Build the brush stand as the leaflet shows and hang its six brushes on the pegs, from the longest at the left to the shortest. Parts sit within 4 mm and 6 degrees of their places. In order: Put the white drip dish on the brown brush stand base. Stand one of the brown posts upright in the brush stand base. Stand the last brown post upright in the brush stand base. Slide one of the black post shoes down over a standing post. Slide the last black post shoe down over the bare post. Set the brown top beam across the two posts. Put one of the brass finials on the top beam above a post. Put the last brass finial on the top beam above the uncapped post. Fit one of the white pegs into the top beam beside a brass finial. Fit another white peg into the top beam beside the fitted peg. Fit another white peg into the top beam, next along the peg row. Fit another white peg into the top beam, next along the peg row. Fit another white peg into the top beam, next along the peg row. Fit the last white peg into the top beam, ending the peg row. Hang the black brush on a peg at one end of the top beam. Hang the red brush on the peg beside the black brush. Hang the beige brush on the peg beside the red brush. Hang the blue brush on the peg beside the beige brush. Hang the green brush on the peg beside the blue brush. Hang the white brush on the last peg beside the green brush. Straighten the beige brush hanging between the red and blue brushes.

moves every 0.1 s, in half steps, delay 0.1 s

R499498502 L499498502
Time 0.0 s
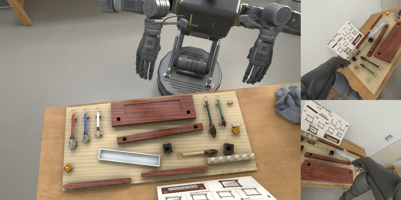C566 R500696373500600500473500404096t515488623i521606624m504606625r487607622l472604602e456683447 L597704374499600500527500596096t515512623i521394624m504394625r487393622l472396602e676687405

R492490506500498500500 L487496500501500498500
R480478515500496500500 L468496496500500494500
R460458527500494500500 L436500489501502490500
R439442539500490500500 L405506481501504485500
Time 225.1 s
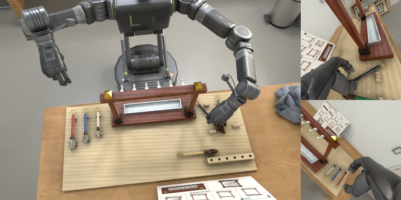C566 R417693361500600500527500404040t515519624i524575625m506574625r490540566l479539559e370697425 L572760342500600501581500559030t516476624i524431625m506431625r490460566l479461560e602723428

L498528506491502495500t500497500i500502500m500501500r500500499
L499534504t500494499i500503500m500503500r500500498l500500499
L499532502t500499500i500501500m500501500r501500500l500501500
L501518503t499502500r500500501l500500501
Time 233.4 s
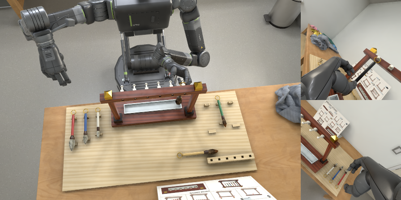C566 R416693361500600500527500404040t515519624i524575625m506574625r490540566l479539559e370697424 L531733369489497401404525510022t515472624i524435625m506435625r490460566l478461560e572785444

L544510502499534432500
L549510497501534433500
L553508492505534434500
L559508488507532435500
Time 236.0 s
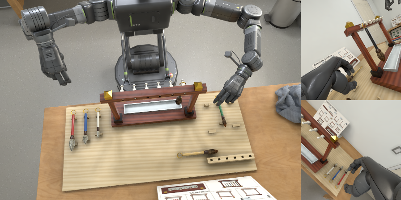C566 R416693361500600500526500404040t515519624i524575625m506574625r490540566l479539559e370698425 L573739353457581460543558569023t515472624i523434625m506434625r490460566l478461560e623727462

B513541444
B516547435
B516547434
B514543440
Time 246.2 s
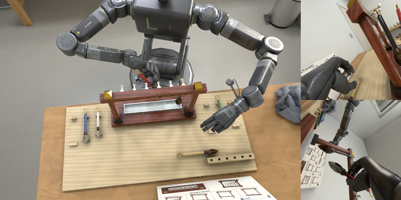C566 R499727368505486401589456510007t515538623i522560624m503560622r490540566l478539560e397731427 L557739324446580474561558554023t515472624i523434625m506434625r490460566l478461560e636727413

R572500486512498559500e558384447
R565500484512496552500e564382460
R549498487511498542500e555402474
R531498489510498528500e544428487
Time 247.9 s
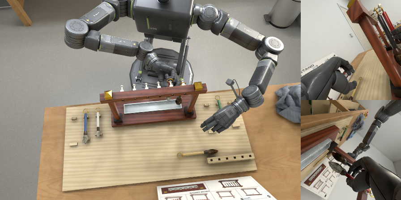C566 R517728359502505400600503502007t515538623i522560624m503560622r490540566l478539560e419696413 L557739324446580474561558554023t515472624i523434625m506434625r490460566l478461560e636727413

R501504490
R501504498
R497502501
hold
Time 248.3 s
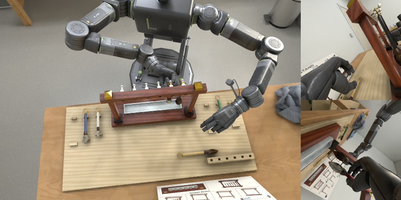C566 R518729356502505400600503502007t515538623i522560624m503560622r490540566l478539560e419697412 L557739324446580474561558554023t515472624i523434625m506434625r490460566l478461560e636727413

hold
R499498502
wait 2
Rt500506498i500497499m500498499 L508498501505496497500t500504500i500496500m500496500
R499500504t500499500i500499500m500499500 L518500496513490494500
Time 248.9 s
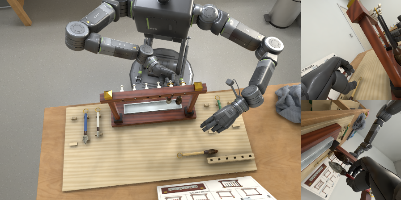C566 R517729356502504400600503502007t515538623i522560624m503560622r490540566l478539560e419697412 L557739324446580474561558554023t515472624i523434625m506434625r490460566l478461560e636727413

R499498504i500501500m500501500 L529500489522482491500t500504500
Rt500499500i500502500m500502500 L534502482530474487500
R497496501t500499500i500502500 L530504472535468482500i500499500
R497498503e502494501 L525506464537464478500
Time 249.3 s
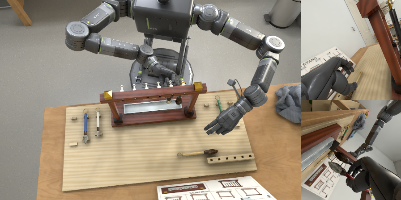C566 R517729357502504400600503502010t515536623i522562624m503561622r490540566l478539560e419698412 L562740322453586480558547567031t515476624i524430625m506430625r490460566l478461560e636724413

R497498508m500501500 L512506458534460473500
R498496518t500495500i501502500m501502501 L503510453533458471500
R498494531t500494501i501502501m502502502 L491514451527454469500
R496494543t500494501m502502503 L482522452523452470500
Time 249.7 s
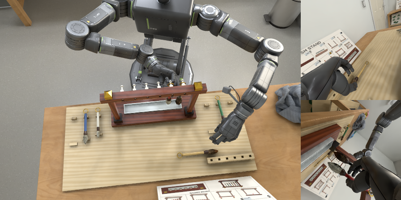C566 R517729358502505400600503502013t515534623i522563624m503562622r490540566l478539560e419697412 L566742314471595493543520588031t515477624i524430625m506430625r490460566l478461560e630719404

R491494547506504502500t500496501i501502501m502502502 L469532454516450470500e427470436
R484494547513510506500 L459542459512450470500
R473492542522520511500 L450552467507452473500
R463494536531526515500t500499500m501501500e520424528 L449556477504458476500
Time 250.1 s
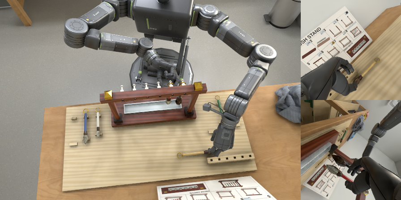C566 R516729366499508400600505499022t515528624i523565625m505565625r490540566l478539560e419693414 L563749305491600500514501599031t515477624i524430625m506430625r490460566l478461560e616714392

R448494529537532515500e514416540 L456550487499468483500
R436494523542536514500 L466538495499480489500
R421498516545536511500 L481522500500490494500
R410498506546536507500
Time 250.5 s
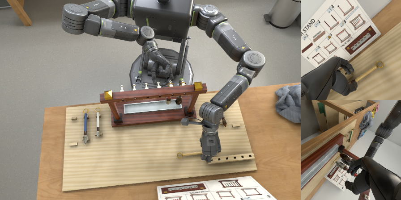C566 R506729372478529407597516482023t515528624i523566625m506566625r490540566l478539560e421678421 L555759301503600501491500600031t515477624i524430625m506430625r490460566l478461560e604714385

R396502497547536503500
R384504487548534501500e445490558
R376506480547530497500
R372508474544528494500
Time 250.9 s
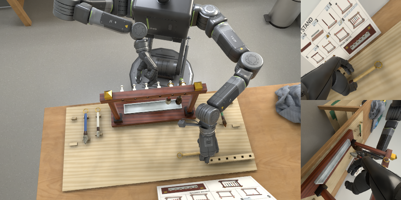C566 R486731372457554428590528467023t515528624i523566625m506566625r490540566l478539560e413673432 L554760301504600501490499599031t515477624i524430625m506430625r490460566l478461560e603714384

R369512469543524491500
R367514464542520489500
R368514460538514487500e450550523
R368516458536512487500e461546516
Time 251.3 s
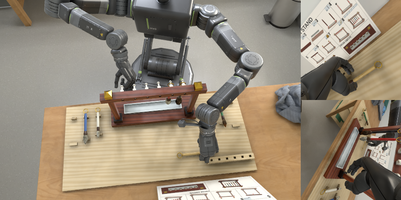C566 R461733367451574454586533462023t515528624i523566625m506566625r490540566l478539560e400680440 L554760301504600501490499599031t515477624i524430625m506430625r490460566l478461560e603714384

R370516455535508484500e474544502
R372518453535506484500
R376520455533502484500
R380522456531500483500
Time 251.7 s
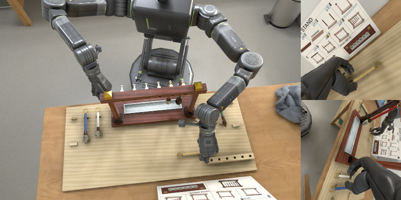C566 R435738359458588476588532464023t515528624i523566625m506566625r490540566l478539560e393688442 L554760301505600501490499599031t515477624i524430625m506430625r490460566l478461560e603714384

R387522458528496484500
R398522460527494484500e535532434
R414522467523494487500
R429520472521494488500
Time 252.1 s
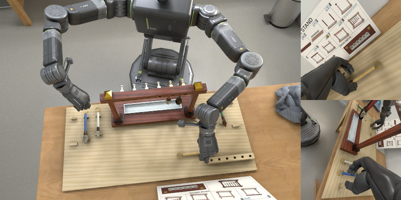C566 R414743351469595494592528472023t515528624i523566625m506566625r490540566l478539560e396696433 L554760301505600501490499599031t515477624i524430625m506430625r490460566l478461560e603714384

R451516484515494492500
R470510490510496495500
R486504497505498497500
hold
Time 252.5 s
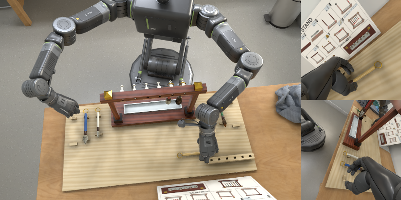C566 R403747347476597504595524479023t515528624i523566625m506566625r490540566l478539560e404701422 L554760301505600501490499599031t515477624i524430625m506430625r490460566l478461560e603714384

hold
hold
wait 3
R503496505
hold
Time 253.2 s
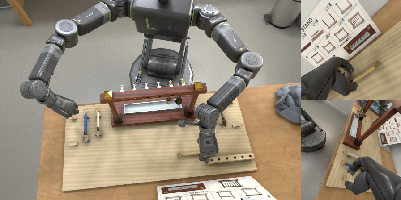C566 R402747347477597505595524480023t515528624i523566625m506566625r490540566l478539560e406702420 L554760301505600501490499599031t515477624i524430625m506430625r490460566l478461560e603714384

hold
R501498503
hold
L501508503t500496500i500504500m500503500
L501526503497500501500t501495499i500501500m500502500r500500499l501500499
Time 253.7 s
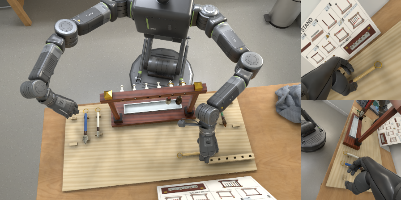C566 R403747347477597505595524480023t515528624i523566625m506566625r490540566l478539560e406702420 L554760301505600501490499599031t515476624i524430625m506430625r490460566l478461560e603714384

L501540503t500498500i500501500r500499500l501500500
L501538503t500499500i500501500r500499500
L501526503t500495499i500503499m500503499r500500499l500500499
Lt500501500i500499500m501500500r500501500l499500500
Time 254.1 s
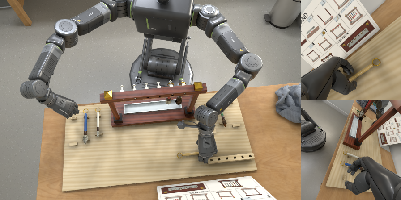C566 R403747347477597505595524480023t515528624i523566625m506566625r490540566l478539560e406702420 L554767301504600500490500599026t515473624i524432625m506432625r490459566l479461560e604717384

L499502504t500496499i500501500m500503499r500500499l500500499
Lt501492498i500503500m500504499r500500497l500500498
Lt501489497i499506499m499505498l501499497
Lt501491498m500504499r500500497
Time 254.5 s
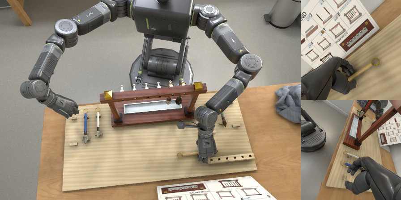C566 R403747347477597505595524479023t515528624i523566625m506566625r490540566l478539560e406702420 L554768301504600500490500599017t516467623i524434625m506436624r490460564l479461558e604718384

Lt499508502i500498501m500497502r500500502l500500502
Lt500498501i498503500m499503500l500500502
Lt501495500i499506498m499505498
Lt501492499
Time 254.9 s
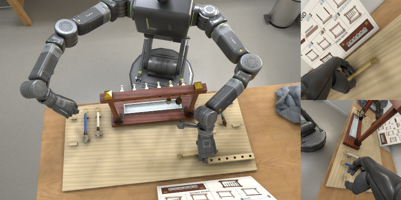C566 R403747347477597505595524479023t515528624i523566625m506566625r490540566l478539560e406702420 L554768301504600500490500599013t516465623i522437625m505438624r490460565l479461559e604718384

Lt501491498m499505497
Lt501490497m499505497
Lm499505497
Lm499505497
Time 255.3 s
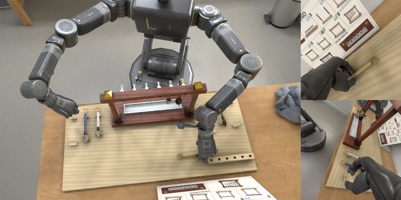C566 R403747347477597505595524480023t515528624i523566625m506566625r490540566l478539560e406702420 L554768301504600500490500599007t516463623i522440623m504441622r490460565l479460559e604718384

Lm500505497
hold
hold
L501490503
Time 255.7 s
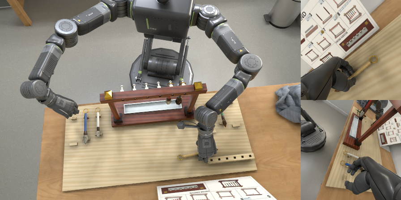C566 R403747347477597505595524480023t515528624i523566625m506566625r490540566l478539560e406702420 L554768301504600500490500599007t516463623i522439624m504441621r490460565l479460559e604718384

L501480503
L506460502497502508500
L509444503496508518500e527484515
L519426506494514536500e551488530
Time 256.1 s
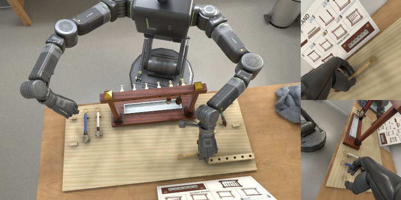C566 R403747347477597505595524480023t515528624i523566625m506566625r490540566l478539560e406702420 L554764301501600499491501600007t517463623i522439624m504441621r490460565l479460559e605717385

L528418511492520550500e570498544
L534416518488522561500
L540418524484522566500
L542422533483518570500
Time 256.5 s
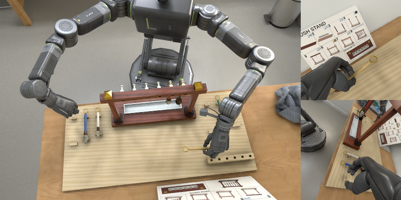C566 R403747347477597505595524480023t515528624i523566625m506566625r490540566l478539560e406702420 L558748303468595495503506600007t517463623i522439624m504441621r490460565l479460559e617716392

L544424538481516570500
L546424547478510566500
L549424556475506563500
L551422570471498556500
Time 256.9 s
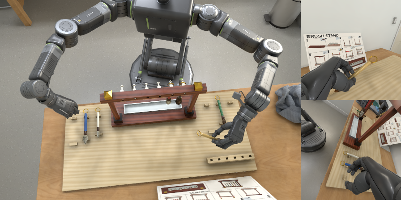C566 R403747347477597505595524480023t515528624i523566625m506566625r490540566l478539560e406702420 L565733310430571488506522597007t517463623i522439624m504441621r490460565l479460559e632722407

L552418578468492546500
L546416585467490535500
L540422583471490524500
L528438568479490514500
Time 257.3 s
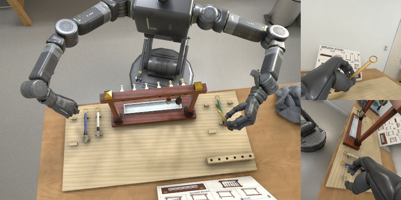C566 R403747347477597505595524479023t515528624i523566625m506566625r490540566l478539560e406702420 L574716324415544472492542590007t517463623i522439624m504441621r490460565l479460559e644723427

L517454550487494508500
L506474527492498504500
hold
L499496504
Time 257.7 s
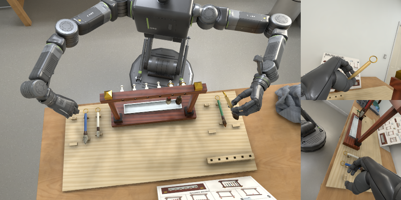C566 R403747347477597505595524479023t515528624i523566625m506566625r490540566l478539560e406702420 L578709332414537465486549586007t517463623i522439624m504442621r490460565l479460559e648718439

hold
hold
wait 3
L497498503
hold
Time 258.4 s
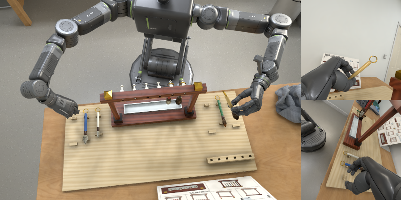C566 R403747347477597505595524480023t515528624i523566625m506566625r490540566l478539560e406702420 L578709333414537465486549586007t517463623i522439624m504442621r490460565l479460559e648718440

hold
hold
B500499501
B498493510
B495481526
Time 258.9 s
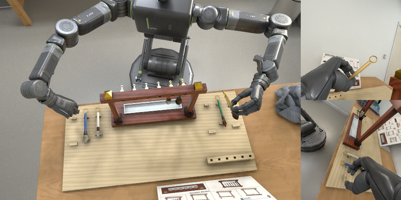C566 R403747347477597505595524480023t515528624i523566625m506566625r490540566l478539560e406702420 L578709333414537465486549586007t517463623i522439624m504442621r490460565l479460559e648718440

L496494505 B492468544
B489457557
B488452565
B488451566
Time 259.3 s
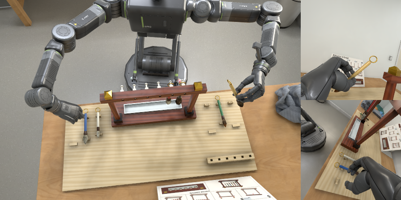C566 R409747339476597502597524493023t515528624i523566625m506566625r490540566l478539560e403702413 L585709349419537454475549583007t517463623i522439624m504442621r490460565l479460559e641718460

B490455562
B491463551
B494475535
B497488517
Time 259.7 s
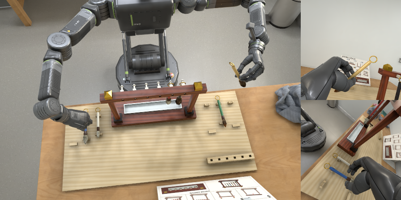C566 R419747330476597498597524509023t515528624i523566625m506566625r490540566l478539560e401702402 L590708369428537441462549578007t517463623i522439624m504442621r490460565l479460559e627718489

hold
hold
hold
hold
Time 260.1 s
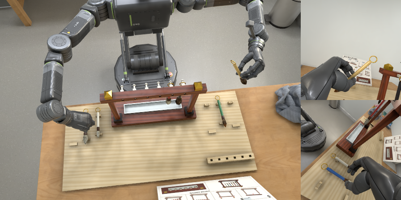C566 R421747329476597498596524510023t515528624i523566625m506566625r490540566l478539560e401702400 L592709370429537440460549577007t517463623i522439624m504442621r490460565l479460559e624718494

hold
hold
hold
hold
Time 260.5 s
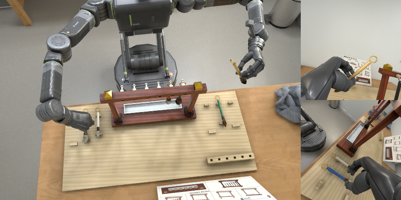C566 R420747330476597498597524510023t515528624i523566625m506566625r490540566l478539560e401702400 L591709371429537440460549577007t517463623i522439624m504442621r490460565l479460559e624718494

L493498502496496501500
L485498501490490499500
L472500503482482498500
L463498504475476498500
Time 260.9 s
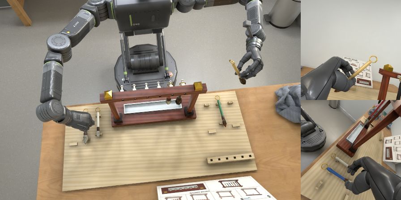C566 R421747330476597498597524510023t515528624i523566625m506566625r490540566l478539560e401702400 L590709370432535436457553574007t517463623i522439624m504442621r490460565l479460559e624718495

L452500505470472501500
L446504505468468502500
L436506508465468503500
L431508511465468505500e500562437
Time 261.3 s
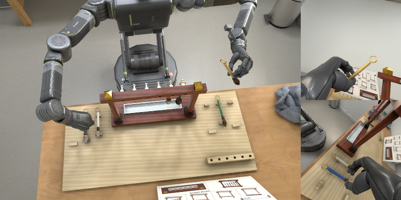C566 R421747330476597498597524510023t515528624i523566625m506566625r490540566l478539560e401702400 L581709370446520418445565552007t517463623i522439624m504442621r490460565l479460559e624717494

L422508512466470508500
L416510512465470510500
L405508515466470514500
L396512516466472518500
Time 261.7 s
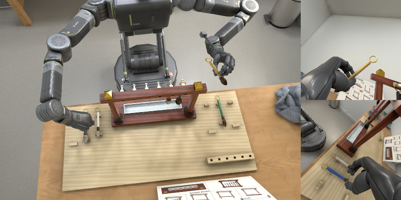C566 R421747330476597498597524510023t515528624i523566625m506566625r490540566l478539560e401702400 L567710372463498407434571525007t517463623i522439624m504442621r490460565l479460559e623732480

L387514517472476522500
L383514516477478526500e375638370
L377514514484482530500e348628382
L375516513489486532500e329612399
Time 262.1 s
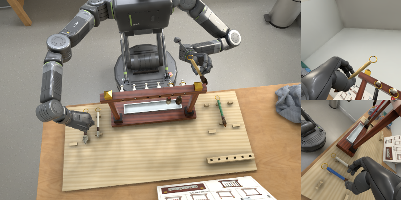C566 R421747329476597498597524510023t515528624i523566625m506566625r490540566l478539560e401702400 L547713375481478404421562501007t517463623i522439624m504442621r490460565l479460559e606761456

L375520509499492535500e319590417
L381518503506496538500e320562432
L385520491518498542500e322540445
L392524481524500542500e330522460
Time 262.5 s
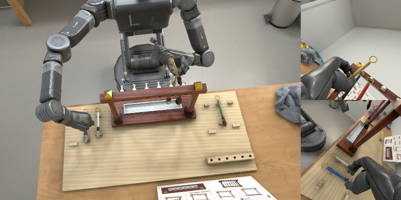C566 R420747329476597498597524510023t515528624i523566625m506566625r490540566l478539560e401702400 L524717376493475403409541496007t517463623i522439624m504442621r490460565l479460559e573780439

L409528463527502539500e356504471
L429530449527504534500e402480465
L455526445523504525500e452466461
L475520456516504516500e485464461
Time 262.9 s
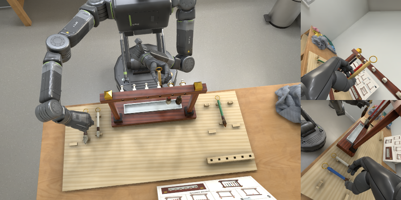C566 R420747330476597498597524510023t515528624i523566625m506566625r490540566l478539560e401702400 L507724368496491400401517502007t517463623i522439624m504442621r490460565l479460559e545781432

L492512474508502507500e499478478
L499502491503502503500e501490490
hold
hold
